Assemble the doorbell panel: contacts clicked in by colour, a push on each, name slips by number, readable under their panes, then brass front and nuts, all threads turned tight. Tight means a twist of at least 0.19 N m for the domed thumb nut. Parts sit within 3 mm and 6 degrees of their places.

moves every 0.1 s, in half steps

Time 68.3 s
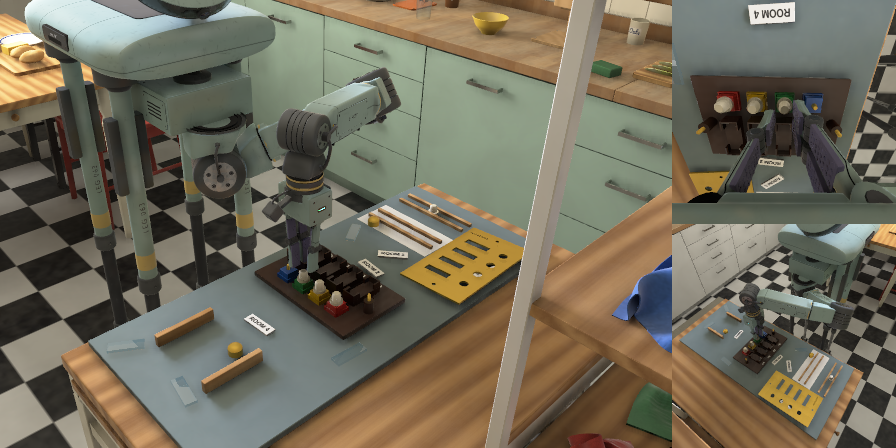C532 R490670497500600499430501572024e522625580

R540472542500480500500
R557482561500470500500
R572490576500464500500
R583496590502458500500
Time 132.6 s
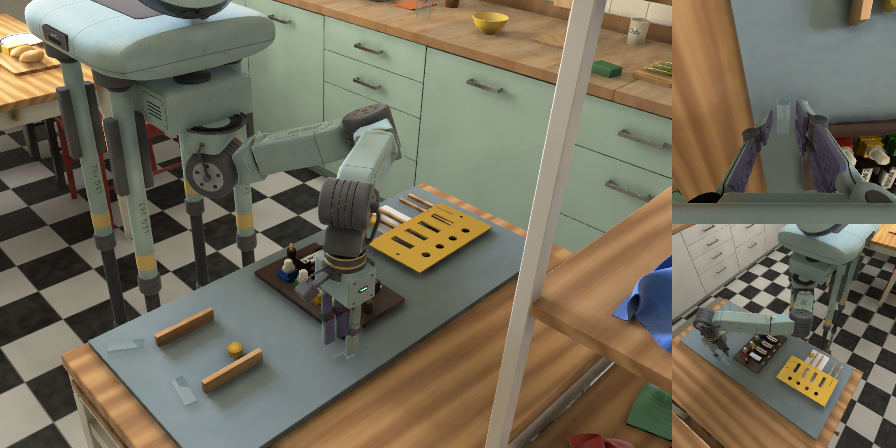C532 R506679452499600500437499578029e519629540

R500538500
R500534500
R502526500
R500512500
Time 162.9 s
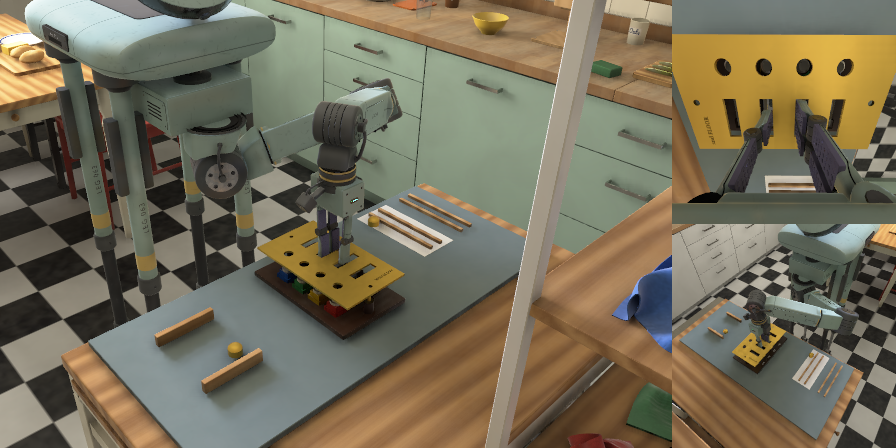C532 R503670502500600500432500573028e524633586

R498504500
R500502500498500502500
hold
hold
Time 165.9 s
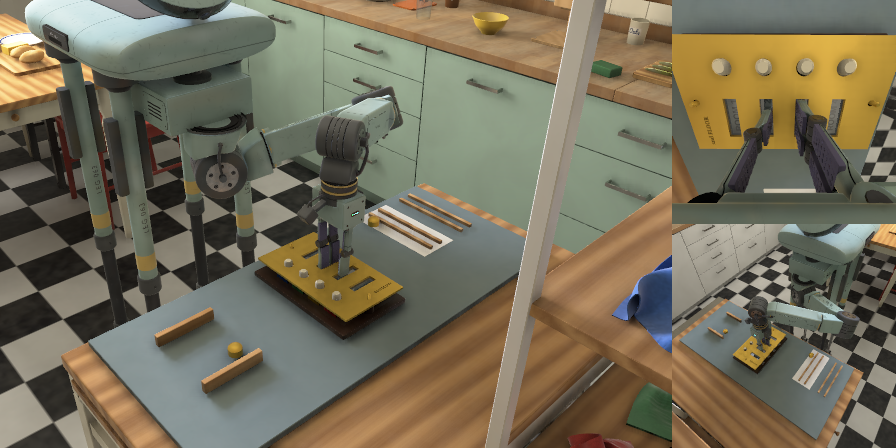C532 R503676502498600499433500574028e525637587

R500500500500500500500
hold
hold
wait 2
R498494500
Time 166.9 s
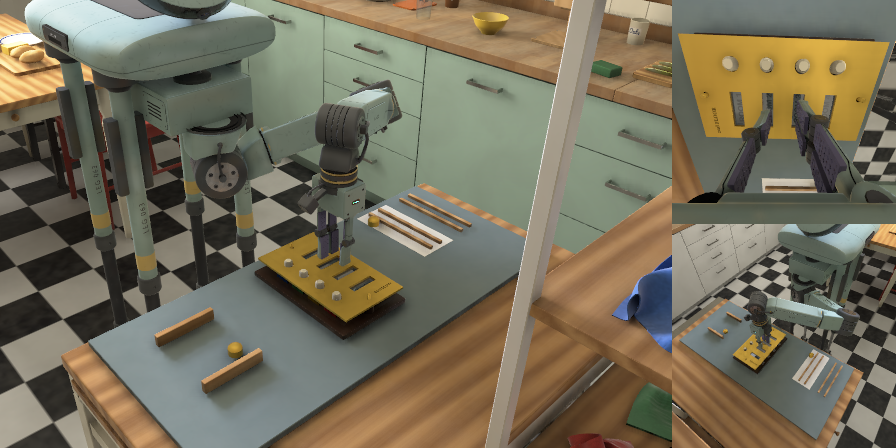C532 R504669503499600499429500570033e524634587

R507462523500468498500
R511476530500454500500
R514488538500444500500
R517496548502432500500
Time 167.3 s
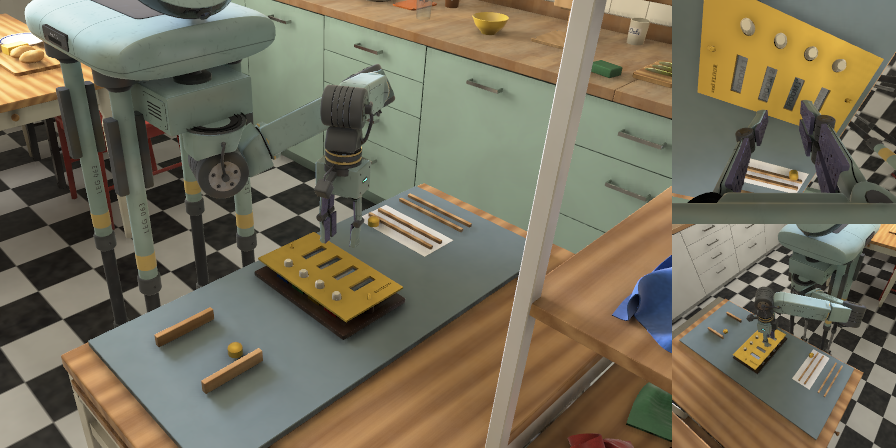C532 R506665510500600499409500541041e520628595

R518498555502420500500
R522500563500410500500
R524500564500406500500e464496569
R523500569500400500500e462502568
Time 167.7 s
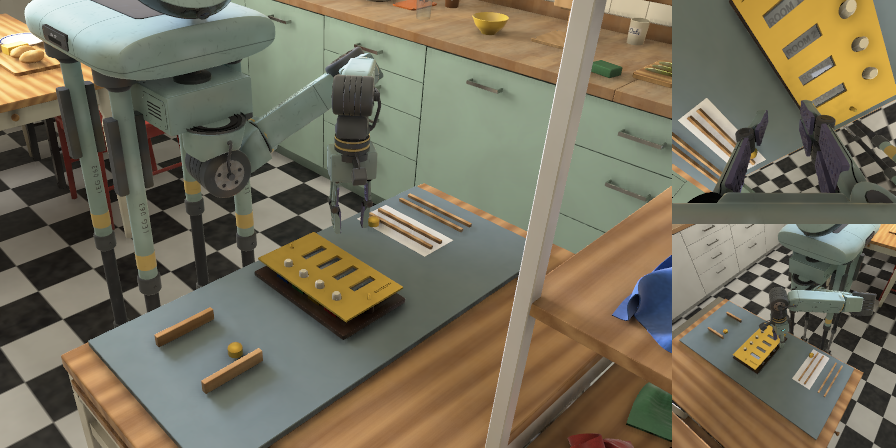C532 R511665523500600499403500476041e512624609

R526500570500396500500e467514565
R526500572502394500500e457504565
R526500570500396502500e452498560
R523500567500402502500e454500553
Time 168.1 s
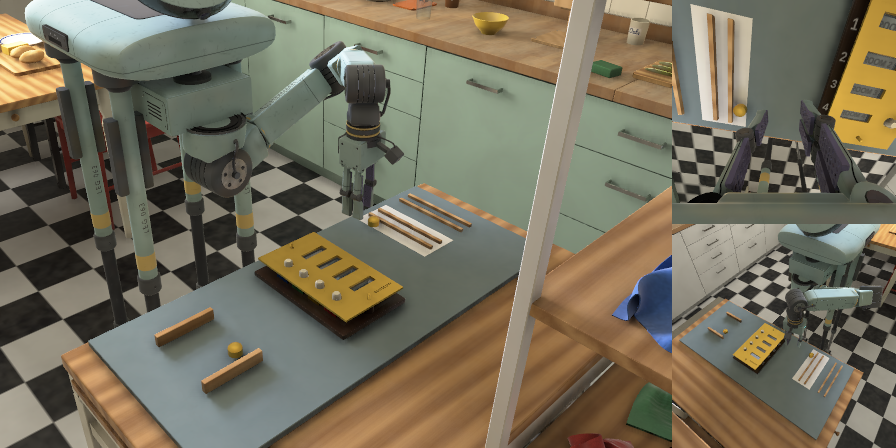C532 R516665538500600499448499415041e502625623

R522500565502406500500e453496547
R522500561502412500500e458500540
R518500553502422500500e461500535
R517506548500430500500e468506530
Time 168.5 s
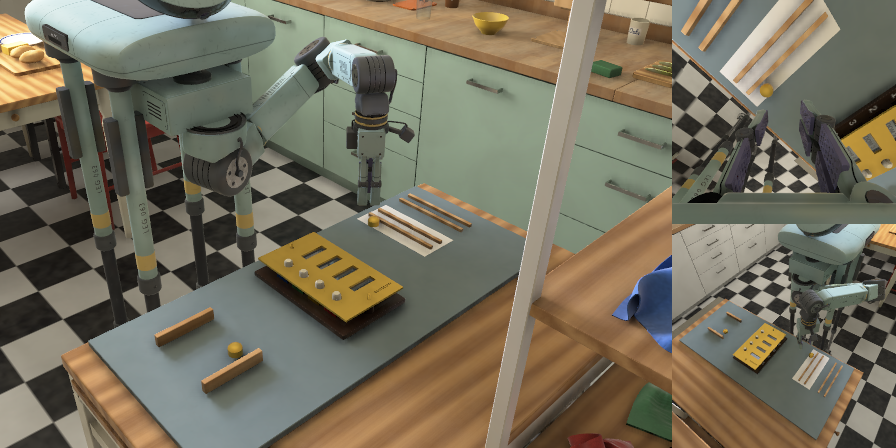C532 R520665551500600500507500400041e493626633

R515516540500440500500
R511526530500456500500
R507532523502470500500
R505538511502482500500
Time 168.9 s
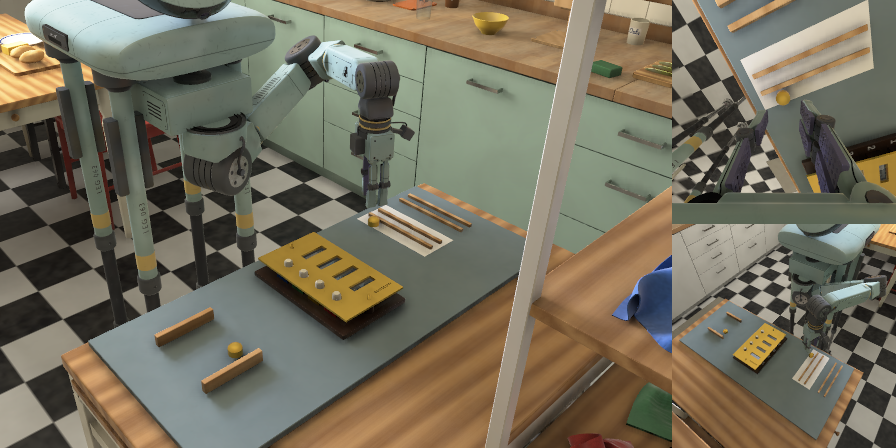C532 R522671557500600500537500407041e487627638

R503536505500492500500
R500528502
R500518500500500500500
hold
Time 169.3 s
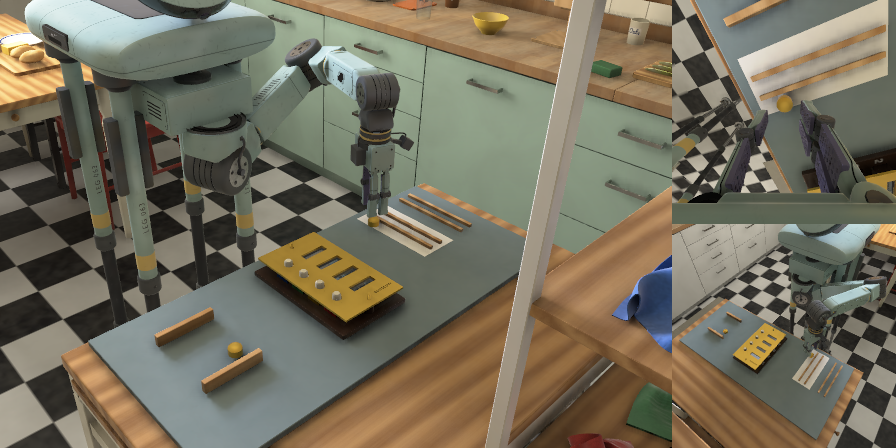C532 R522676557500600500539500408041e487629639

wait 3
R500500500
hold
hold
R498508500500500500492
R498518498
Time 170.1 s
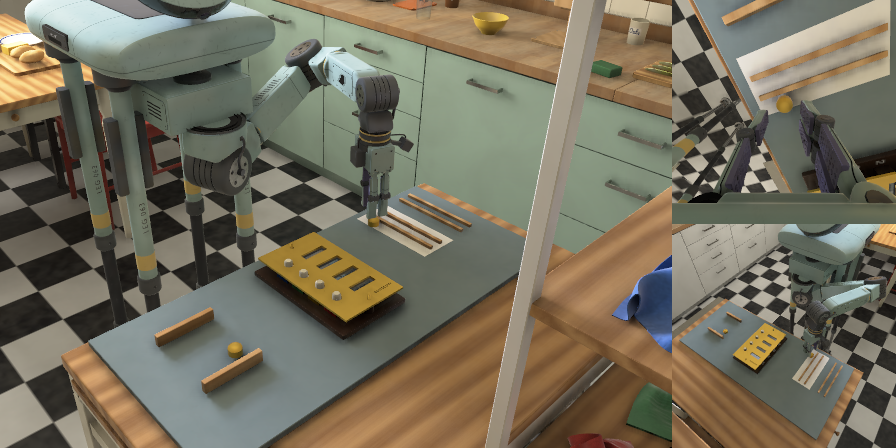C532 R522677557500600500539500408038e487629639

R500530498
R500536498
R500532500
R500522500
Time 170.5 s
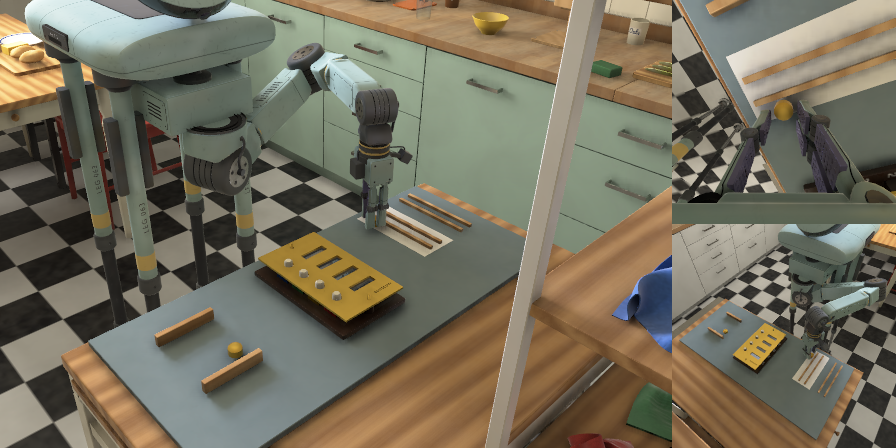C532 R522684556500600500539500408033e488631639

R500512500
hold
hold
R500500500500500500481
hold
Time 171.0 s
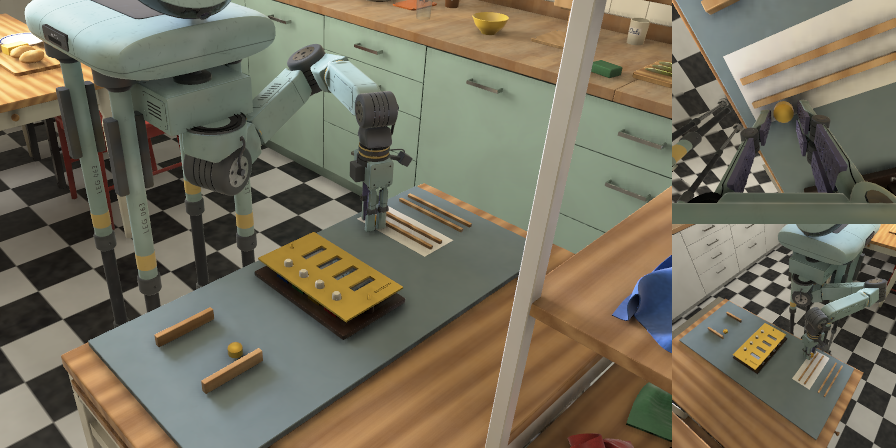C532 R522685556500600500539500408031e488632640

hold
hold
hold
hold
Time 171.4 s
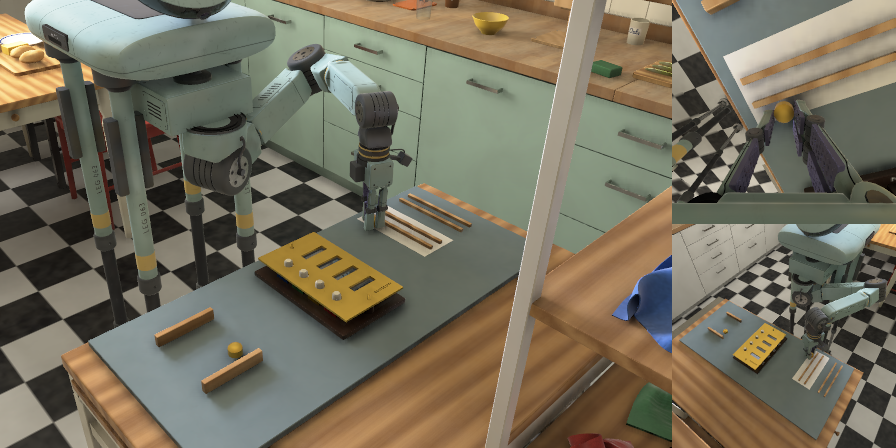C532 R522685556500600500539500408024e488632640

hold
hold
R500488500
R500472500
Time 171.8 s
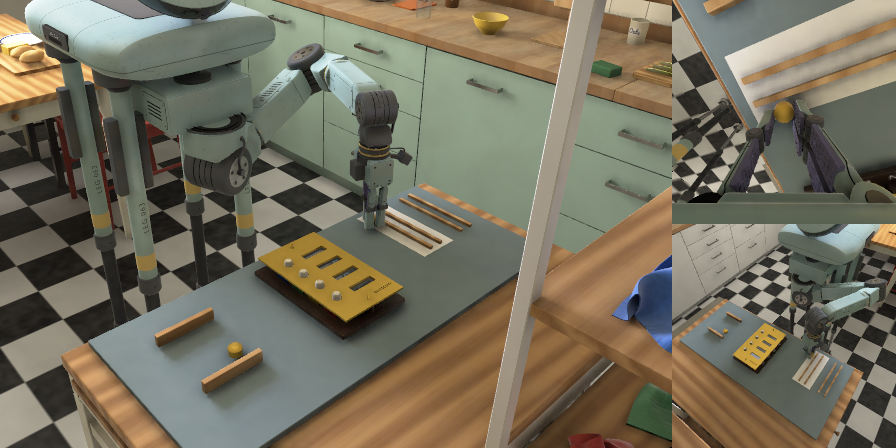C532 R522683556500600500539500408024e488632640

R499452496
R499440488500498500500
R499434466500494500500e530480469
R496440444500488500500e551488454
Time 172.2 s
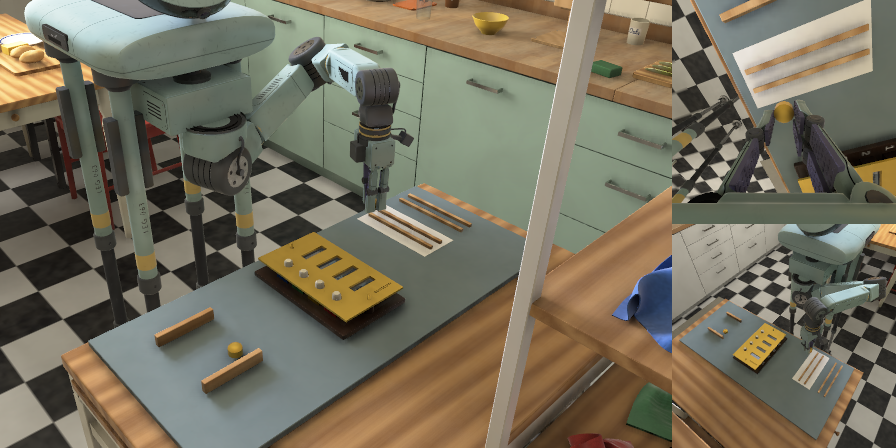C532 R522671552500600500541499409024e490627636

R494456419500484500500e569490433
R492474399500482500500e578492417
R490490381500478500500e586500399
R490498371500476500500e572486390
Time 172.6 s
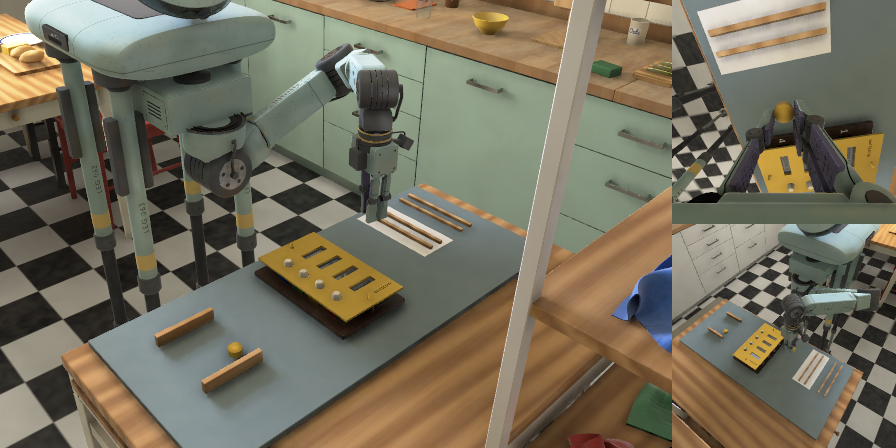C532 R520666529500600500555501416024e506625619

R490500363498474498500e561478378
R490500361498474498500e556490373
R489502365498476498500e542490374
R490504369498476498500e526488377
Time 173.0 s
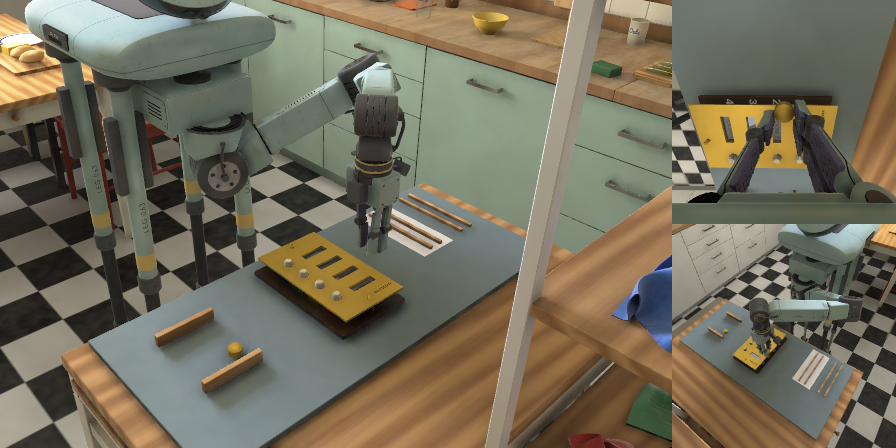C532 R518666500500600501569501428024e518622591

R491504383498478498500e524508388
R493508403498482498500e520518405
R495512423498486498500
R498516445498490498500
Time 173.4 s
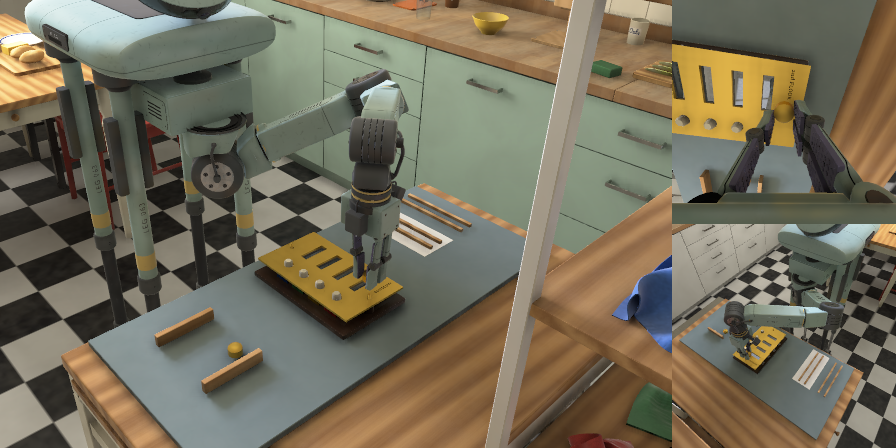C532 R517668480500600501577500437024e522623570

R499516469498494498500
R501516487
R502512498
hold
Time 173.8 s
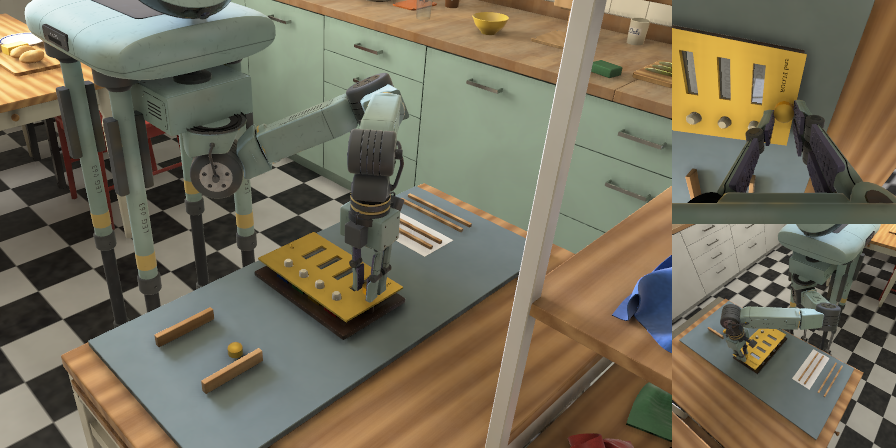C532 R517671478501600500579500438024e522624566

R500502502
hold
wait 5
R500502500
R500504500
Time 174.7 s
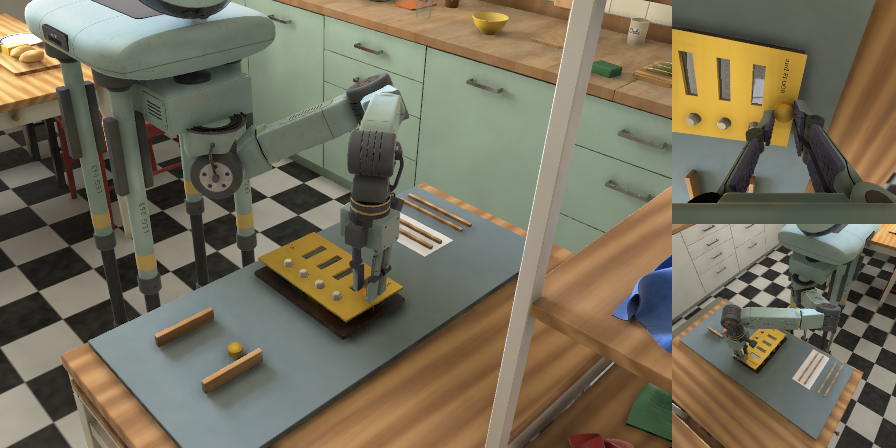C532 R517671478501600500579500438024e522624567

R500508500
R500510500
R500510500
R500508500
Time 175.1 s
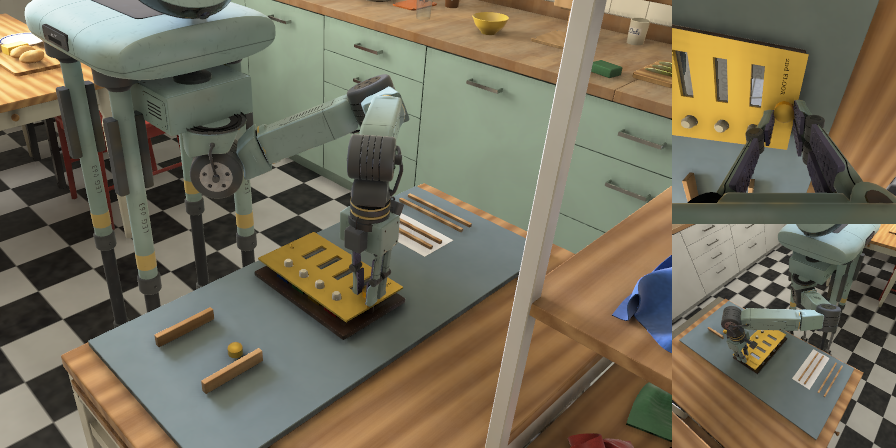C532 R517673478501600500579499438024e522624567

R500508500500498502500
hold
R500502502500500500500
hold
hold
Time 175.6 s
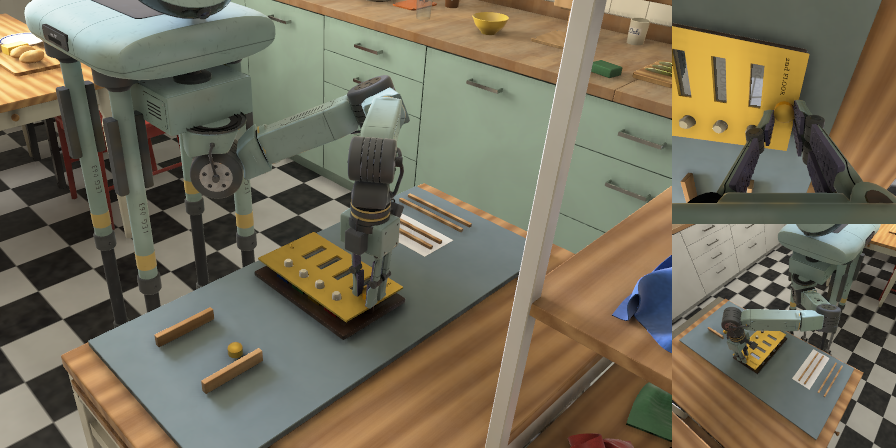C532 R517674478500600500579500439024e523625567

R500500500
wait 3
R500500500500500500510
R500500500500500500507
hold
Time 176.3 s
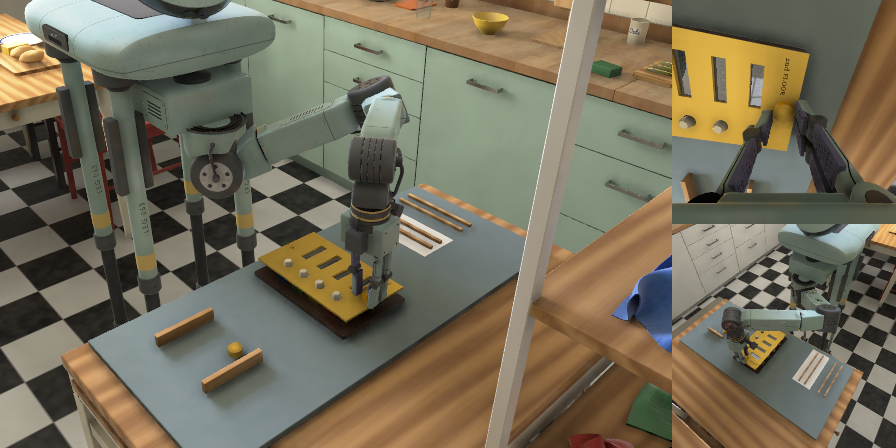C532 R517674478500600500579500439031e523625567

hold
R502500502
R506500507
R508500510500500500482
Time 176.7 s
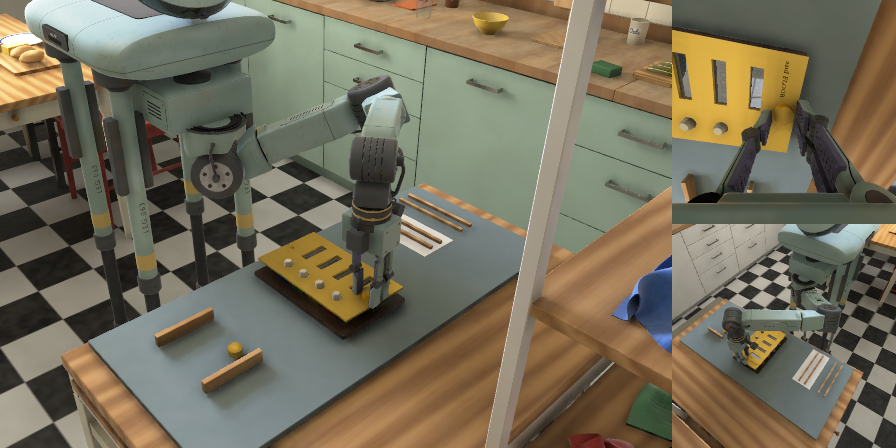C532 R517674479500600500579500439030e523625567

hold
hold
hold
hold
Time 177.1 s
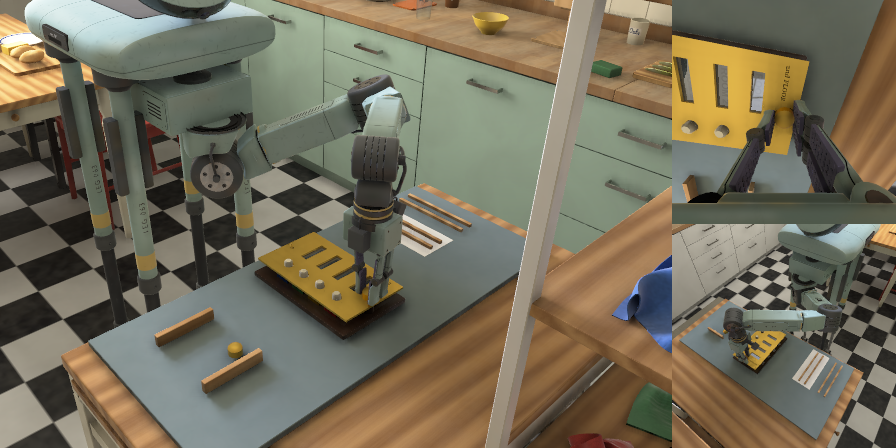C532 R518674479500600500579500439023e523625568

hold
hold
R500502500
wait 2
R500502498500546500500
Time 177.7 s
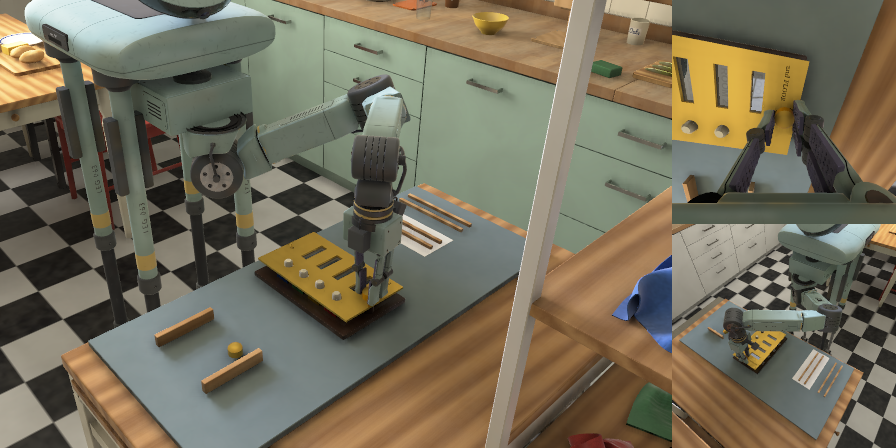C532 R518674479500600500577500436023e523625568

R500502498500592500500
R500502500500612500500
R500502500500616500500
R500502500500614500500
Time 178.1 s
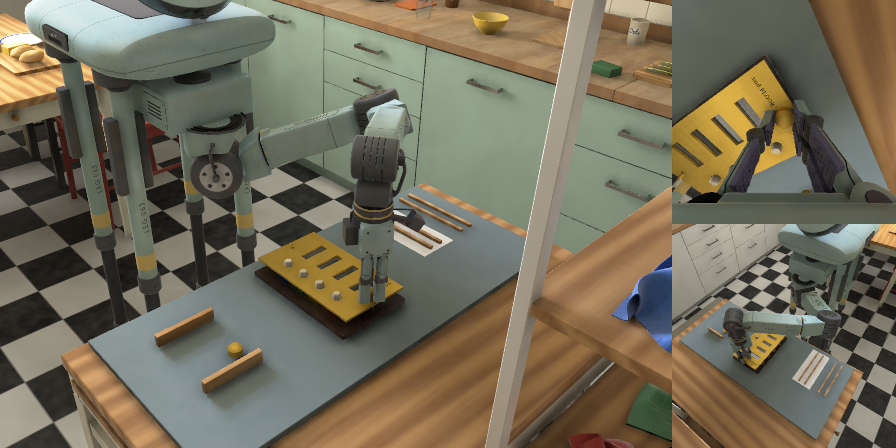C532 R518674479500600500506500400023e525631567

R500502500500614500500e507522496
R500502500500614502500e504510499
R500502500500614502500
R500502500500614500500e500500500
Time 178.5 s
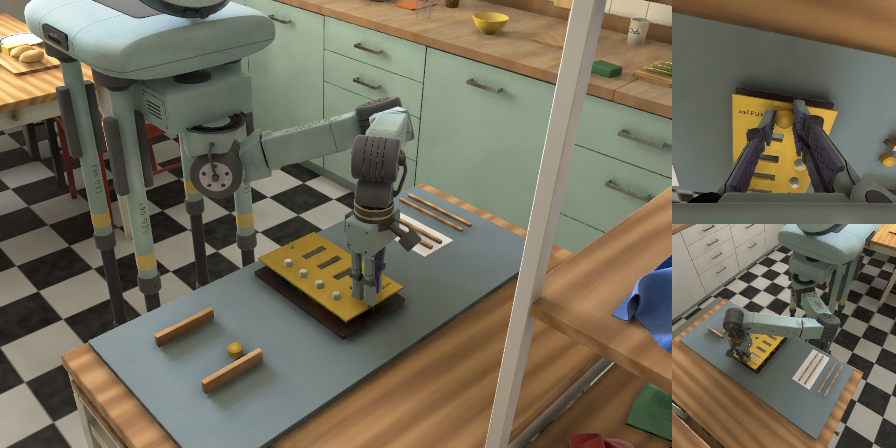C532 R518674479500600500431500428023e526635566

R498502500500614500500
R498502500500614500500e498496502
R500502500502612502500e498494502
R500502502502614502500
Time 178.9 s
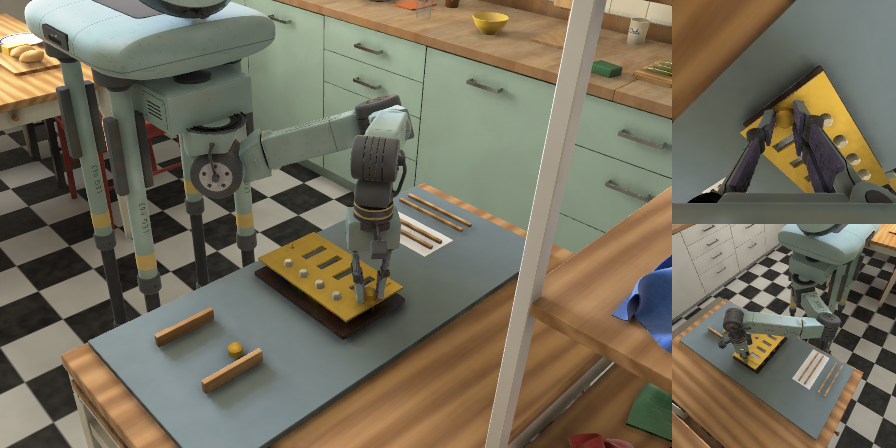C532 R518674479500600500400500504023e526634566

R500502502502616502500e500500500
R500502502500612502500
R500502502500614502500e498496502
R500502502502614500500e498494502
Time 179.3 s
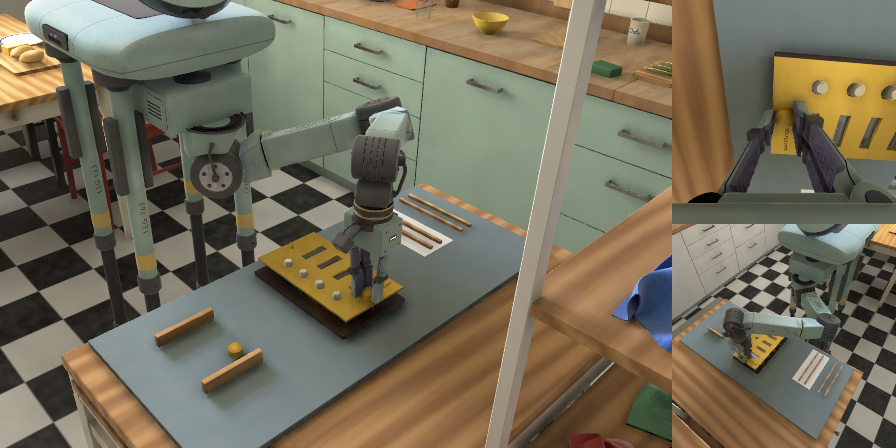C532 R518674479500600499436500577023e526635566

R500502502502614500500
R500502502502610500500e500500498
R500502502502612502500e498496500
R500502502502612500500e498494500
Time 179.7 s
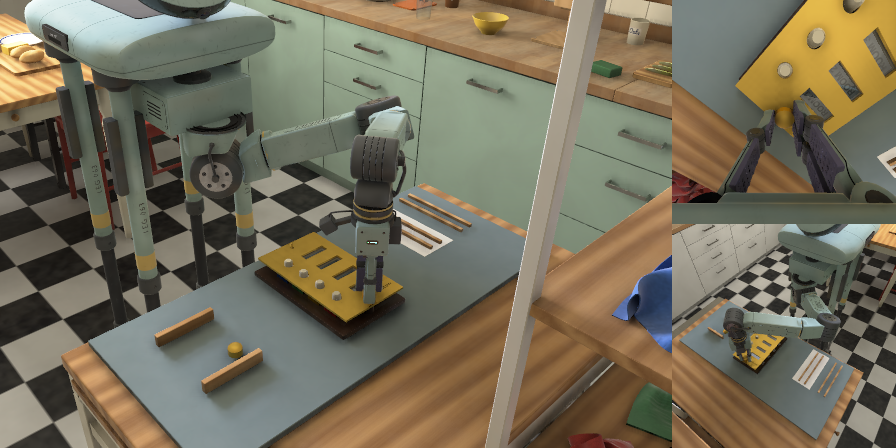C532 R518674479500600499513501599023e526634566

R502502502502612500500e498494500
R502502502502612500500
R502502502502614500500e500498498
R502502502502614500500e500498498
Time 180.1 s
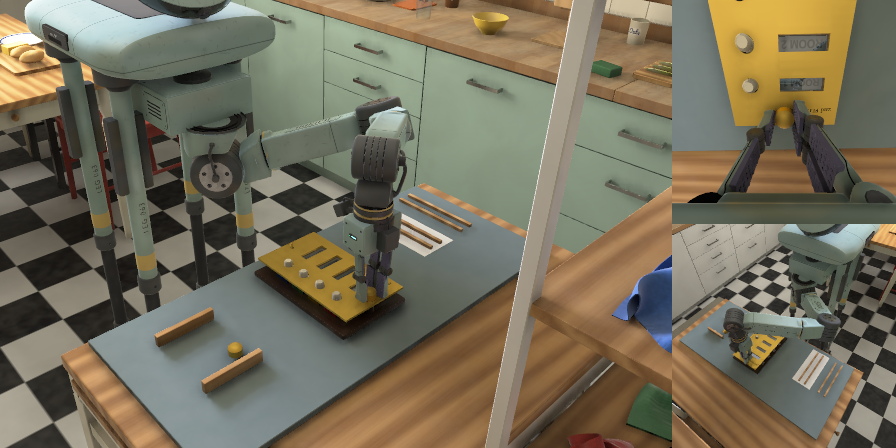C532 R518674479499600499582501557023e526635566

R502502500502606498500
R502502500502566498500
hold
hold
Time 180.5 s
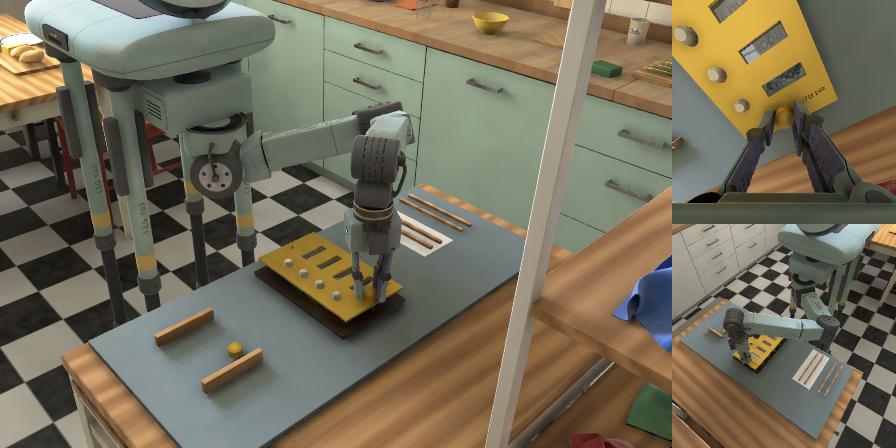C532 R518674479500600500598500520023e527637566

hold
R502502500500500498510
R502502500500500498508
hold
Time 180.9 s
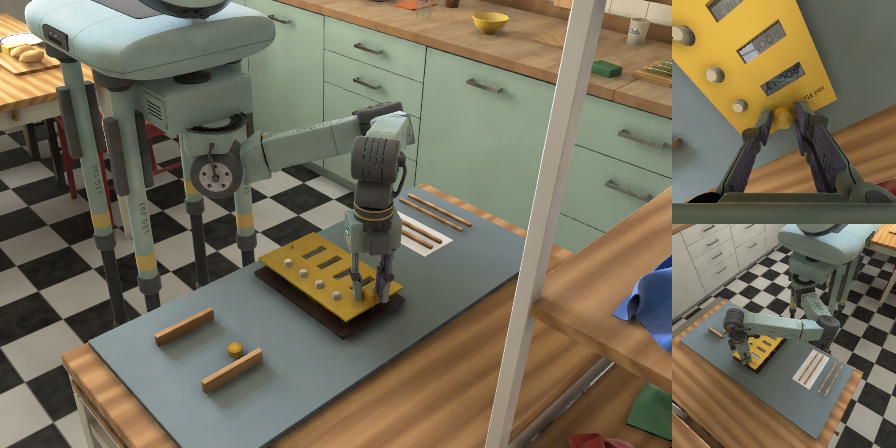C532 R518674479500600500598500520031e527637566

hold
R500500500500474500500
R500500500500428500500
R500500500500396500500
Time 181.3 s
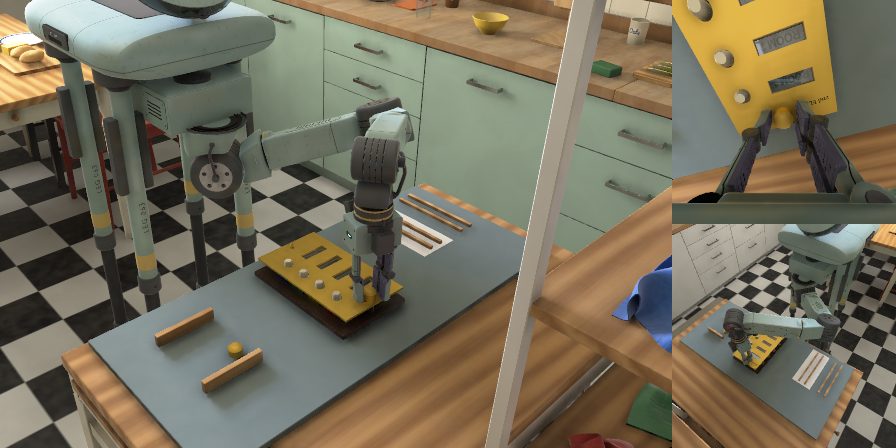C532 R518674479500600500585500552031e526635566

R500498500500386500500e488462509
R500500500500386500500
R500498500500386500500
R500500500498384500500e491478506
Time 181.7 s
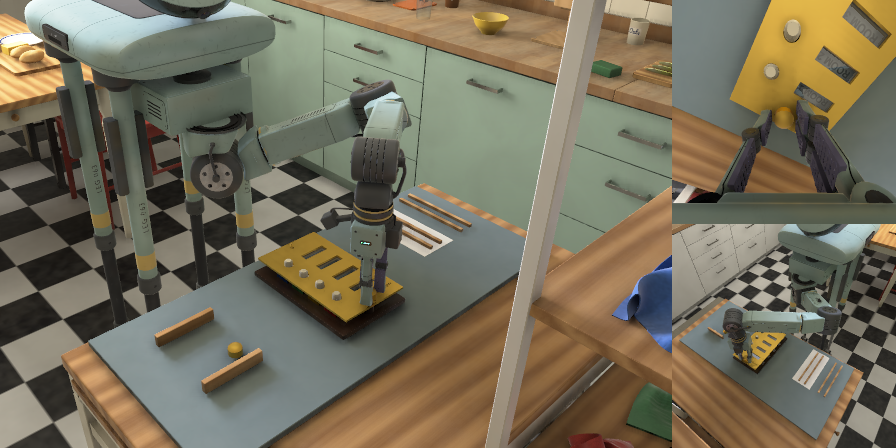C532 R518674479500600501519499598031e524627567

R500500500498384500500e497492505
R500500500500384500500e497492503
R500498500500384500500e500500500
R500498500500382498500e498498500
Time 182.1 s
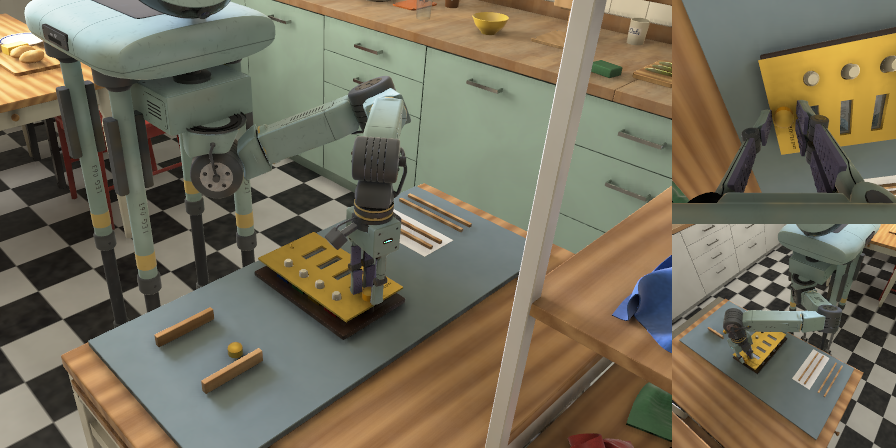C532 R518674479500600500438500579031e523626568

R500500500500384500500e502504500
R500500500500384500500e500500502
R500500500500388500500e502504502
R500500500500386498500
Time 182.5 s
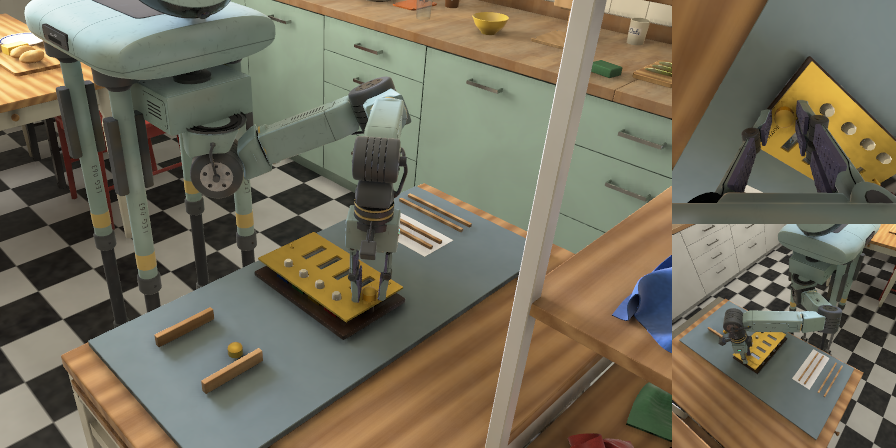C532 R518674479499600500400499506031e523626568

R500500500500386498500e500502502
R500500500500384500500
R500502500498386500500e504510499
R500498500500382498500
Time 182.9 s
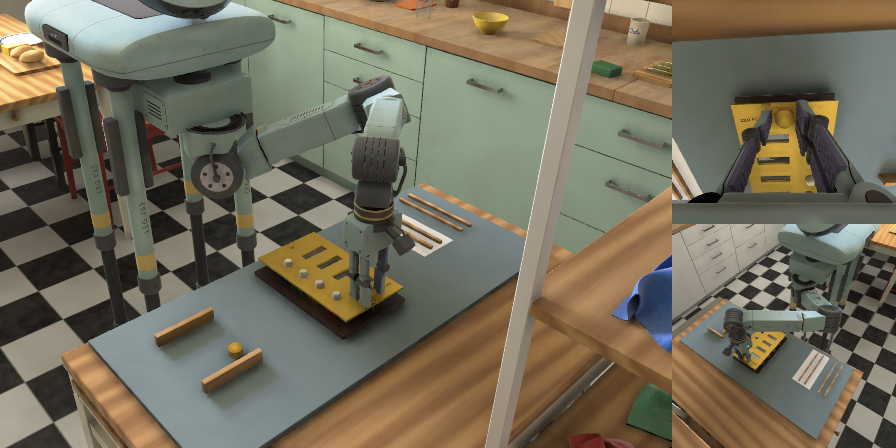C532 R518674479500600500430500429031e523625568

R500500500500384500500e502506500
R500498500500384500500e500500500
R500502500498386500500e504510499
R500500500500386498500e500498500
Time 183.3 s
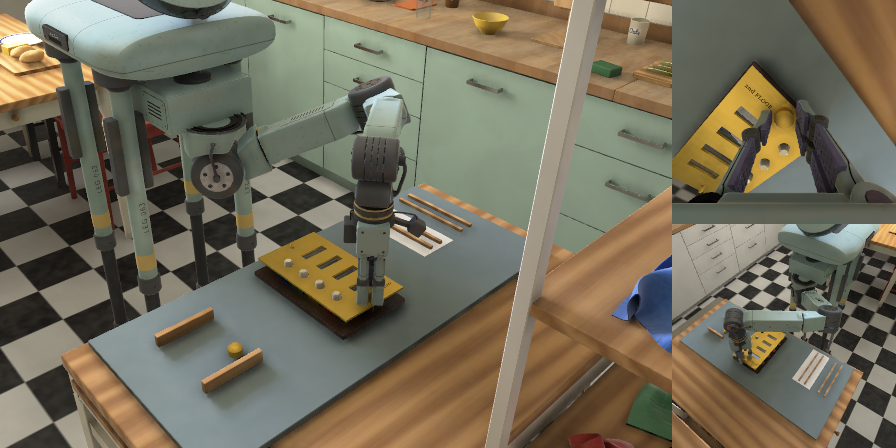C532 R518674479500600500508500400031e523626568

R500500500500384500500e502504500
R500498500500386500500e498496500
R500500500500384500500
R500500500500410500483
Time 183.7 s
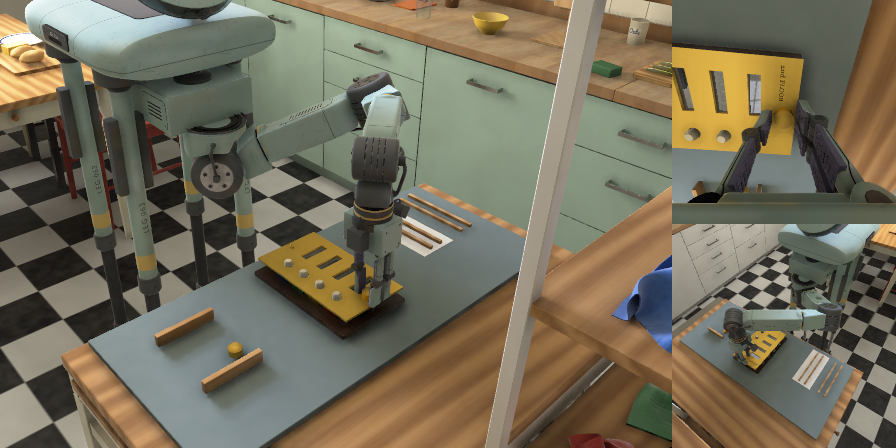C532 R518674479500600500579500438031e522624568

R500500500500454500500
R500500500
hold
hold
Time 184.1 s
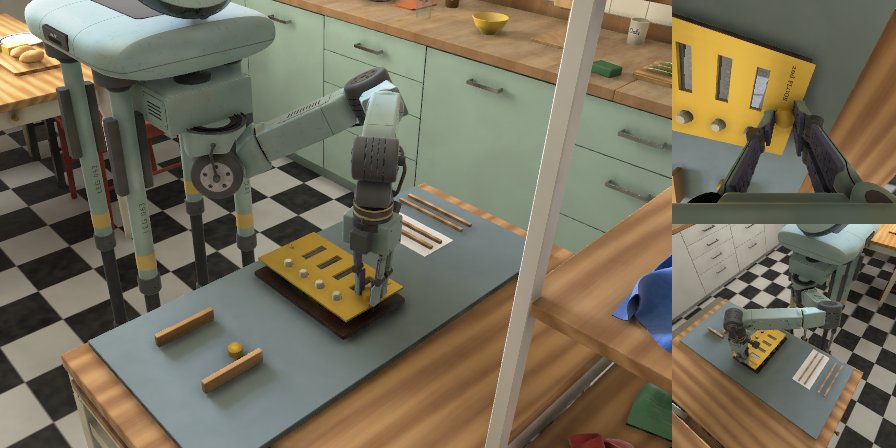C532 R518674479500600500585500448023e521622569

hold
hold
hold
R502500500500548500500
R502500500500594500500
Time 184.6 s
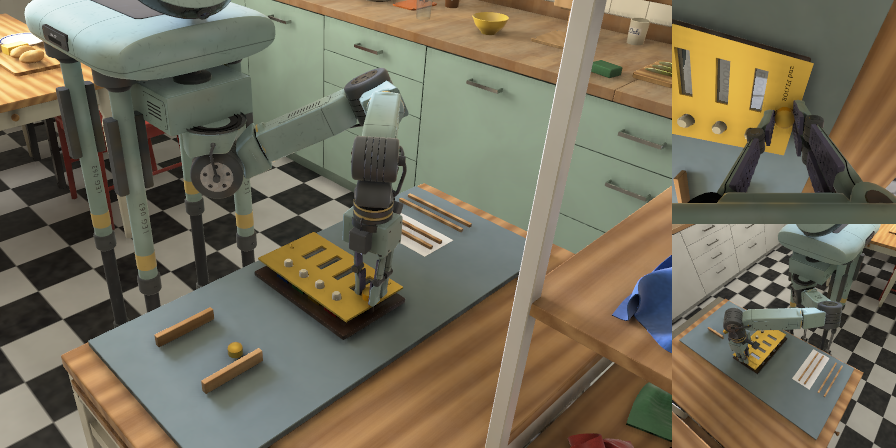C532 R518674479500600500578500437023e522623568

R502500500500612500500
R500500500500614500500e517540492
R500500500500618500500
R500500500500614500500
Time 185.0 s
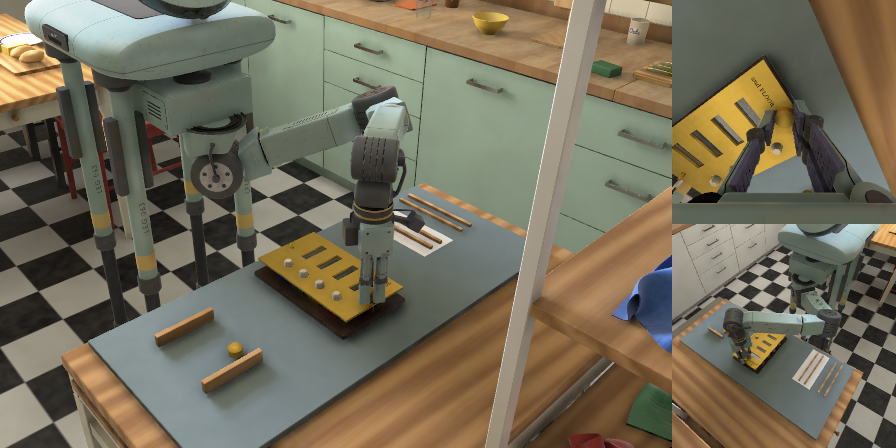C532 R518674479500600500506500400023e525631567

R500500500500616500500
R500500500500614502500e503510497
R500500500500614502500
R500500500500618500500e498494500
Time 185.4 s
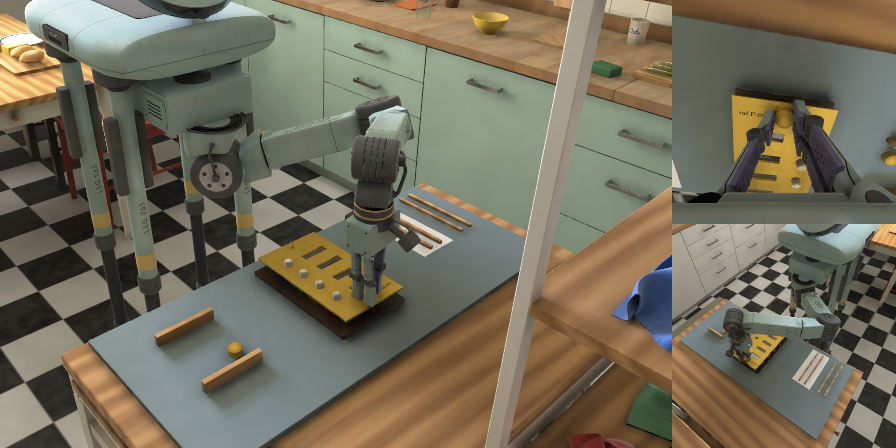C532 R518674479500600500429500430023e526635566

R500500500500616500500e498496502
R500500500500616500500e500502500
R500500500500614502500e500498500
R500500500502614502500
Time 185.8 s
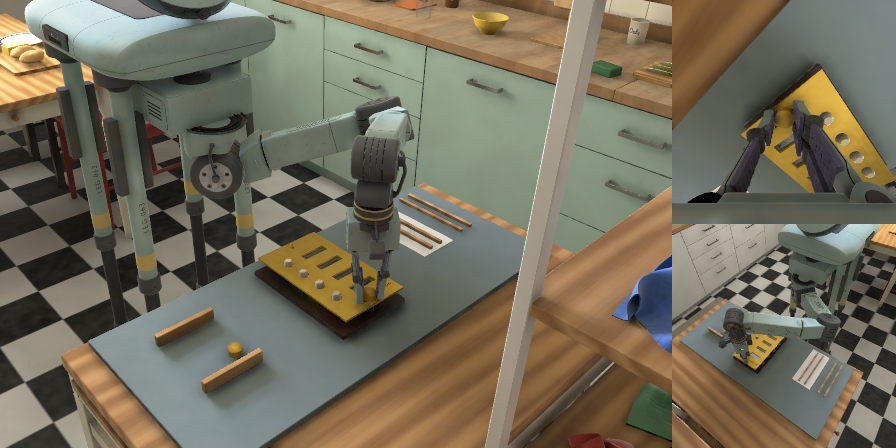C532 R518674479500600500400500507023e526634566

R500500502502616500500e500498500
R500500502500616500500e498496500
R500500502500616502500e498496502
R500500502502618502500e498496500
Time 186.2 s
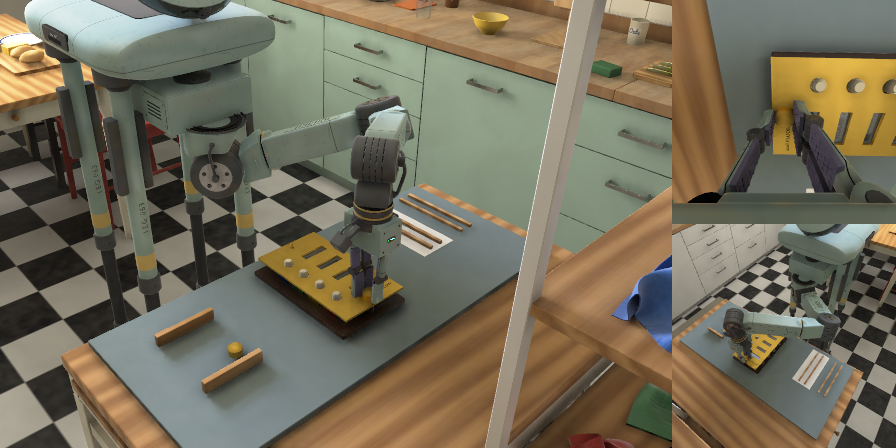C532 R518674479500600500440500580023e526634566

R500500502502614500500
R500500502502614500500e500498498
R500500502502614500500e500498498
R500500502502616500500e501504496
